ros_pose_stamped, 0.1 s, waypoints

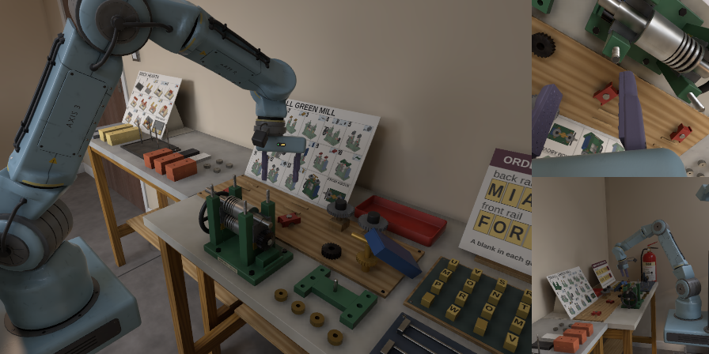R 480 -190 1057, -22 -13 -97, -70 71 7, 56. Base. Camera 0 -670 1369, 64 64 -42, 71 -71 -1
pose: {position: {x: 0.4803, y: -0.1904, z: 1.0572}, orientation: {x: 0.378, y: -0.916, z: 0.017, w: 0.129}}
gripper: {position: 0.0557}
base: {forward: 0.0000, left: 0.0000, turn_left: 0.000}

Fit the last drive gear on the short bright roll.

pose: {position: {x: 0.4913, y: -0.1993, z: 1.0596}, orientation: {x: 0.313, y: -0.940, z: 0.039, w: 0.127}}
base: {forward: -0.0001, left: 0.0007, turn_left: 0.000}
